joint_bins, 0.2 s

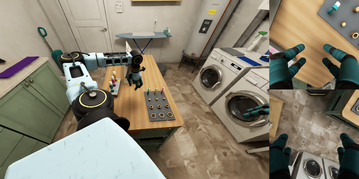R joints 108 12 -96 57 -74 97 135, 566 -70 286, 0 0 -100, 0 100 0, 112, tips 19 -66 131, 19 66 131, -19 66 131, -19 -66 131. L joints 80 101 -85 111 89 -85 110, 350 490 138, -1 1 -100, 17 -99 -2, 40, tips 19 28 131, 19 -28 131, -19 -28 131, -19 28 131. Torso joints 755. Base. Head 59 45. Camera 95 72 597, 36 60 -71, 86 -52 0

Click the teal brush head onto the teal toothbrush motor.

128 128 128 129 128 128 128 255 128 128 128 128 128 128 128 128 128 128 128 128 123 97 129 104 125 132 115 92 128 128 128 128 128 128 128 128 128 128 128 128 128 128 128 128 128 128
